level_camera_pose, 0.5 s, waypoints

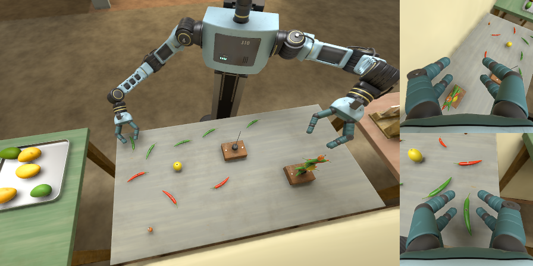R -350 808 452, 29 56 -78, -94 0 -34, 38, tips 19 -27 131, 19 27 131, -19 27 131, -19 -27 131. L 381 504 289, -56 64 -52, -68 0 73, 55, tips 19 35 131, 19 -36 131, -19 -35 131, -19 35 131. Base. Camera 1719, 0 86 52, 100 0 0
R413702363529556422406500466038t500500500i500500500m500500500r500500500 L595626322444564448432500573055t500500500i500500500m500500500r500500500 B500500500

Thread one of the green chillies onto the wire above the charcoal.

R413707362528556422406500467027t500506500i500495500m500495500r500505500 Lr500501501
